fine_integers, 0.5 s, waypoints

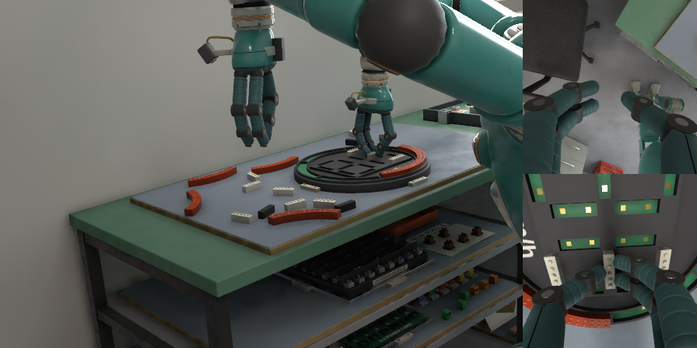R 415 -253 55, 5 -1 -100, 86 -50 4, 6, tips 0 -12 145, 12 11 146, -12 11 147. L 450 345 239, 1 5 -100, 0 -100 -5, 24, tips 0 21 145, 12 -20 146, -12 -20 146. Base. Camera 85 1278 463, 35 -89 -27, -93 -34 -9
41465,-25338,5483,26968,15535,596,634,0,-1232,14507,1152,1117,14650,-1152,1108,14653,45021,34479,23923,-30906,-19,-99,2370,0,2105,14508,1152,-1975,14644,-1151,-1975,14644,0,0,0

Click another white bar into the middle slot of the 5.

41467,-25353,5391,26964,15529,612,1144,0,-1571,14507,1152,1408,14697,-1152,1399,14701,45014,34471,23920,-30905,-18,-98,2337,0,2099,14512,1151,-1994,14644,-1151,-1994,14644,-25,-3,-1
